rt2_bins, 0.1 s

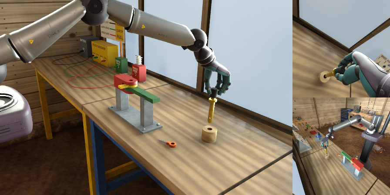R 785 -234 1017, 0 0 -100, 97 -23 0, 20, tips 16 28 124, 21 63 126, 4 63 126, -13 56 122, -27 59 109. Base. Camera -19 -823 1381, 58 72 -38, 78 -62 0

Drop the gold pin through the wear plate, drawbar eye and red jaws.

0 126 135 138 128 128 127 241 128 128 128 128 128 128 128 128 128 128 128 128 128 128 128 128 128 128
